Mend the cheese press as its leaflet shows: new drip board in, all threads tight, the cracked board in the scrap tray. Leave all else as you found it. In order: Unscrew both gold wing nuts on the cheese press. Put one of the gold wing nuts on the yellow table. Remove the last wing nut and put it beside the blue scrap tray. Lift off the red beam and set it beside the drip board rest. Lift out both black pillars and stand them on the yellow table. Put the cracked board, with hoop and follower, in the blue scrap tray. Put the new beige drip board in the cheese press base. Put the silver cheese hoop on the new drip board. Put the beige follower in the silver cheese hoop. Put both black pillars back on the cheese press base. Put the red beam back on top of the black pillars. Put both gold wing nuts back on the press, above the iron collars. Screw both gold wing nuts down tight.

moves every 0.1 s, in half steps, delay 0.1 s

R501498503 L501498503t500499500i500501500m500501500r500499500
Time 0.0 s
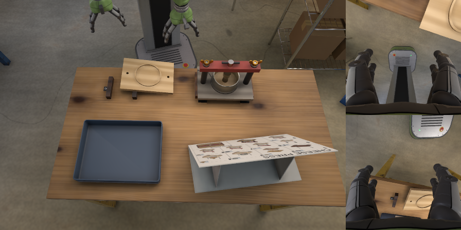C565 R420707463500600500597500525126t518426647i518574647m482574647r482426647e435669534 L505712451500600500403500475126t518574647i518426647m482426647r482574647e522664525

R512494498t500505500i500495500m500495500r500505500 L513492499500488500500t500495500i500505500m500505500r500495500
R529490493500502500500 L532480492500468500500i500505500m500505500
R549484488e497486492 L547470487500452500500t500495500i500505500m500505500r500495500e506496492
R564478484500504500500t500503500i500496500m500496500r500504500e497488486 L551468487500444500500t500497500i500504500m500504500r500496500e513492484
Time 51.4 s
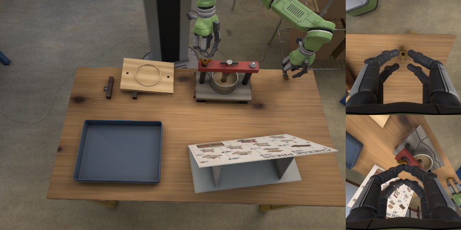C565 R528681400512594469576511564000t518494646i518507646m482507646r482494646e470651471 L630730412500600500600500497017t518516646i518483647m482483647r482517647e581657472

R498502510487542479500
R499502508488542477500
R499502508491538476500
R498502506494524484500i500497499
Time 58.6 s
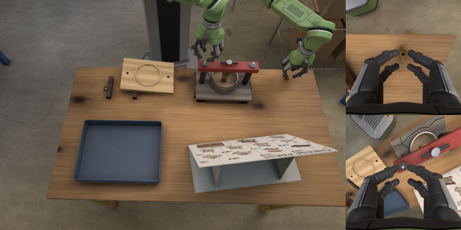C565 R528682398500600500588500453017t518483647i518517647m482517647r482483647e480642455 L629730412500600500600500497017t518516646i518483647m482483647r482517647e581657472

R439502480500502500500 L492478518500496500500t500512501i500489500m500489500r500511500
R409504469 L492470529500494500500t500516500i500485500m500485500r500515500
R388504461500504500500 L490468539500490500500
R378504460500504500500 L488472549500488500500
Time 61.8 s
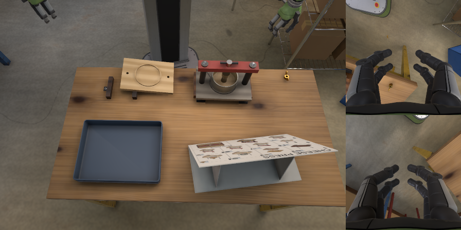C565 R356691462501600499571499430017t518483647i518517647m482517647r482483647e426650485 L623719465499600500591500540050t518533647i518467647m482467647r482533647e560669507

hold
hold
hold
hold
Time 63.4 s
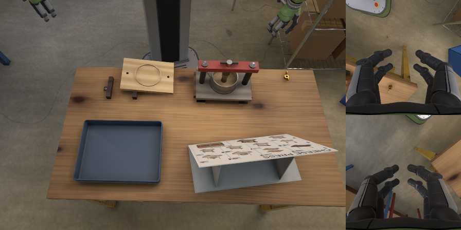C565 R356695463500600500571499430017t518483647i518517647m482517647r482483647e426654485 L623722465499600500591500540050t518533647i518467647m482467647r482533647e560673507

R501536503e502536501 L502538501e499534502
R501544503e502540501 L499544502e497538501
R500542500e502540501 L499542502e497540501
R499538502e500540500 L499538502e499540502
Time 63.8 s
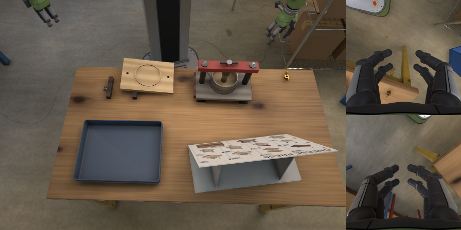C565 R356704463501600500571499429017t518483647i518517647m482517647r482483647e426663486 L623731465499600500591501540050t518533647i518467647m482467647r482533647e560681507

R499538502e500540500 L502538501e500540500
R499538502e502540501 L500538500e500540500
R499538502e502540501 L499538502e499540502
R501538503e502540501 L499540502e499540502
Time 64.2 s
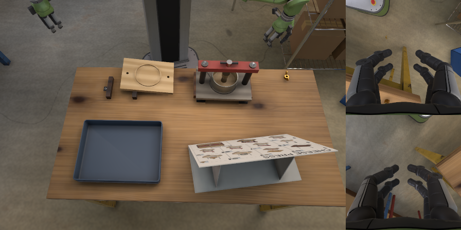C565 R356712463500600500571499430017t518483647i518517647m482517647r482483647e426671486 L623740465499600500591500540050t518533647i518467647m482467647r482533647e560690507

R501540503e502540501 L501540503e500540500
R500538500e500540500 L502538501e500540500
R500538500e500540500 L502538501e500540500
R499538502e500540500 L500538500e499540502
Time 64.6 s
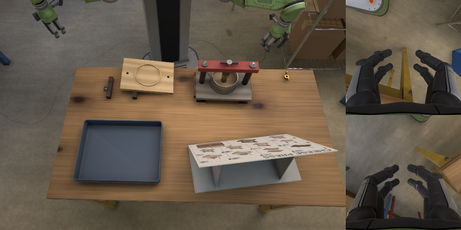C565 R356721463500600500571499430017t518483647i518517647m482517647r482483647e426680485 L623748465499600500591500540050t518533647i518467647m482467647r482533647e560698507

R499542502e502542501 L499542502e497540501
R499540502e502540501 L499540502e497540501
R502538501e502540501 L499540502e499540502
R502538501e502540501 L502538501e500540500
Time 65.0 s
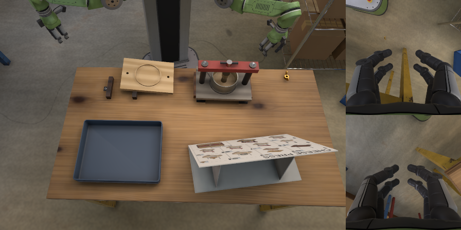C565 R356729463500600500571499429017t518483647i518517647m482517647r482483647e426689486 L623757465499600500591500540050t518533647i518467647m482467647r482533647e560707507

R499538502e500540500 L502538501e500540500
R499538502e500540500 L499538502e499540502
R499538502e502540501 L499538502e497540501
R500538500e502540501 L499538502e499540502
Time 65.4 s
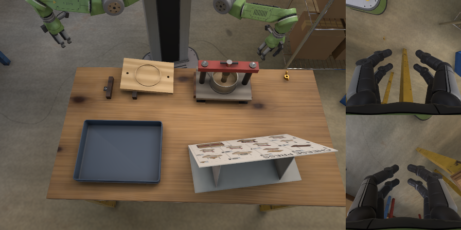C565 R356737463500600500571499430017t518483647i518517647m482517647r482483647e426695486 L623765465499600500591500540050t518533647i518467647m482467647r482533647e560713507

R500540500e502540501 L502540501e500540500
R501540503e502540501 L500540500e500540500
R501538503e502540501 L500538500e499538502
R499536502e500538500 L499538502e499538502
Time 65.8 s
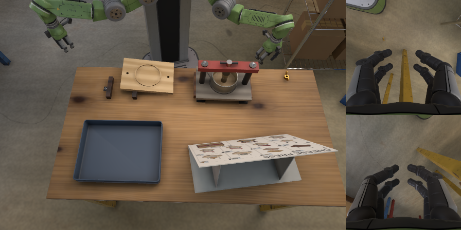C565 R356747463501600500571499430017t518483647i518517647m482517647r482483647e426706486 L623774465499600500591500540050t518533647i518467647m482467647r482533647e560724507

R500538500e500538500 L501538503e499538502
R500538500e502538501 L501538503e500538500
R499534502e500536500 L500534500e500536500
R499534502e500536500 L500534500e500536500
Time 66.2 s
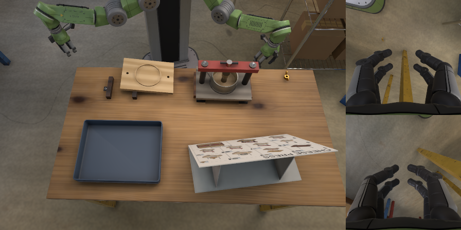C565 R356755463501600500571499430017t518483647i518517647m482517647r482483647e426714485 L623783465499600500591500540050t518533647i518467647m482467647r482533647e560732507

R501534503e502536501 L500534500e500536500
R502536501e502536501 L499536502e499536502
R500534500e500536500 L499536502e499536502
R499534502e500536500 L502534501e500536500
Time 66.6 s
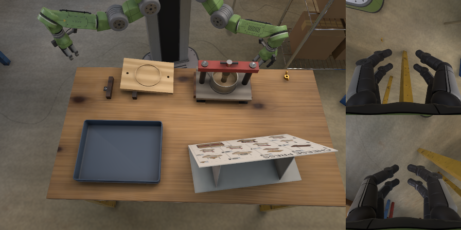C565 R356763463501600500571499430017t518483647i518517647m482517647r482483647e426722486 L623790465499600500591500540050t518533647i518467647m482467647r482533647e560740507

R499536502e500536500 L502536501e500536500
R500534500e502534501 L499534502e499536502
R500534500e502536501 L499536502e497536501
R501534503e502536501 L500534500e500536500
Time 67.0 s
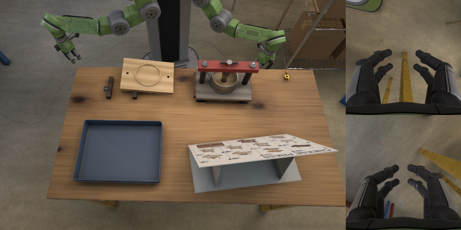C565 R356770463500600500571499429017t518483647i518517647m482517647r482483647e426730485 L623798465499600500591500540050t518533647i518467647m482467647r482533647e560748507

R499536502e502538501 L500536500e500536500
R500534500e500536500 L500534500e500536500
R500536500e500536500 L499536502e499536502
R501536503e502536501 L502536501e499536502
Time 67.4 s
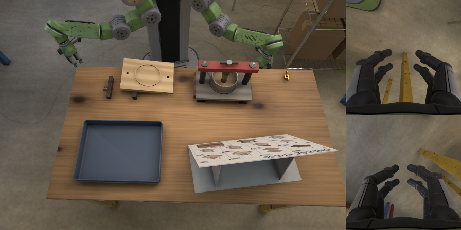C565 R356778463500600500571499430017t518483647i518517647m482517647r482483647e426737485 L623806465499600500591500540050t518533647i518467647m482467647r482533647e560756507

R499534502e502536501 L502536501e500536500
R500532500e500534500 L499532502e499536502
R500530500e500532500 L499528502e499534502
R499524502e500530500 L500524500e500530500
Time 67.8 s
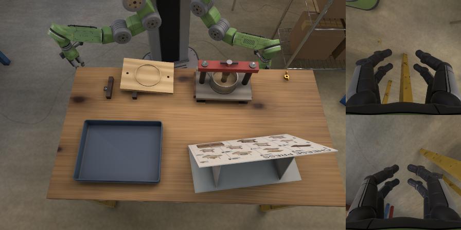C565 R356785463500600500571499430017t518483647i518517647m482517647r482483647e426745485 L623813465499600500591500540050t518533647i518467647m482467647r482533647e560763507

R499516502e500522500 L500518500e503524499
R500510500e500512500 L500510500e500514500
Le499502502
Re500502500 Le500500500
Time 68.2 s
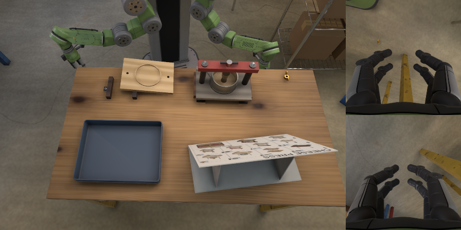C565 R356789463500600500571499429017t518483647i518517647m482517647r482483647e426748485 L623816465499600500591500541050t518533647i518467647m482467647r482533647e560766507

hold
R501500503
hold
hold
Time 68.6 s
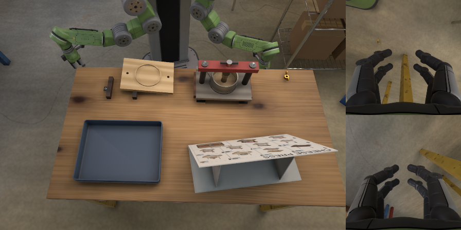C565 R356789463501600500571499430017t518483647i518517647m482517647r482483647e426748485 L623816465499600500591500540050t518533647i518467647m482467647r482533647e560766507

R500504500e500504500 L499506502e500504500
R500512500e500512500 L499512502e500512500
R500520500e500520500 L499520502e500520500
R499526502e502526501 L502526501e500526500
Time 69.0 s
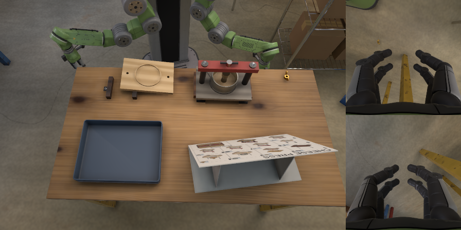C565 R356791463501600500571499430017t518483647i518517647m482517647r482483647e426750485 L623818465499600500591500540050t518533647i518467647m482467647r482533647e560769507

R499532502e502530501 L502534501e500530500
R500540500e502536501 L500540500e497532501
R502538501e502536501 L500536500e497532501
R500532500e502534501 L500532500e497532501
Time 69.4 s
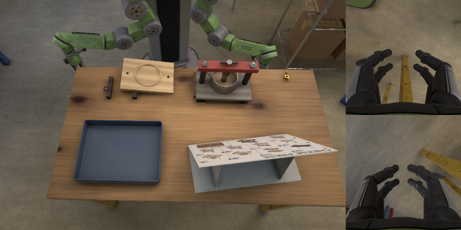C565 R356797463501600500571499430017t518483647i518517647m482517647r482483647e426755485 L623825465499600501591500540050t518533647i518467647m482467647r482533647e560774507

R499530502e500532500 L499530502e499532502
R499530502e500532500 L499532502e499534502
R499532502e502534501 L500532500e500534500
R502534501e502534501 L500534500e500534500
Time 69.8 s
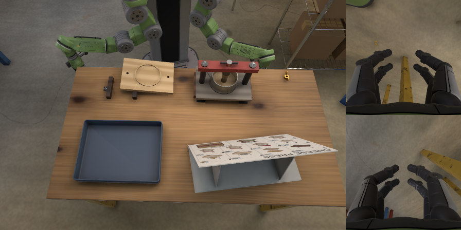C565 R356805463500600500571499430017t518483647i518517647m482517647r482483647e426764486 L623833465499600500591500540050t518533647i518467647m482467647r482533647e560783507

R500532500e502534501 L500532500e499534502
R500532500e500534500 L502532501e499534502
R499534502e500536500 L502534501e499534502
R499536502e502536501 L499536502e499534502
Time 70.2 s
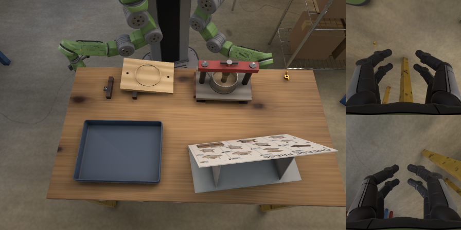C565 R356812463500600500571499430017t518483647i518517647m482517647r482483647e426772486 L623840465499600500591500540050t518533647i518467647m482467647r482533647e560790507

R500532500e502532501 L499532502e497534501
R502530501e502532501 L500530500e500532500
R502532501e502534501 L500532500e500532500
R499534502e500534500 L500534500e499534502
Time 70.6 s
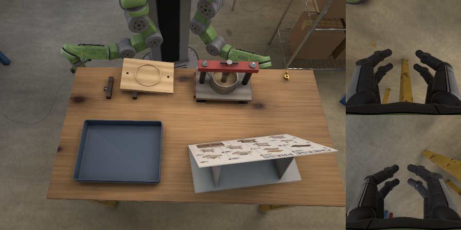C565 R356820463500600500571499430017t518483647i518517647m482517647r482483647e426779486 L623847465499600500591500540050t518533647i518467647m482467647r482533647e560797507

R500532500e500532500 L500532500e499534502
R500532500e500534500 L500532500e499534502
R500532500e500534500 L499534502e499534502
R499532502e500532500 L499532502e499532502
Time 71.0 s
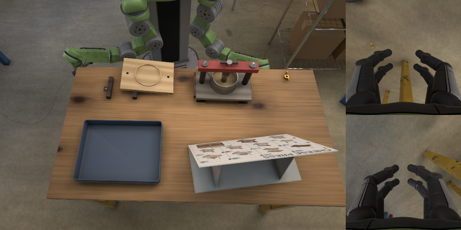C565 R356827463501600500571499430017t518483647i518517647m482517647r482483647e426786485 L623855465499600500591500540050t518533647i518467647m482467647r482533647e560804507

R499530502e502530501 L502530501e500530500
R500532500e502532501 L502530501e500530500
R500532500e502532501 L500532500e499532502
R500530500e502532501 L500532500e497532501
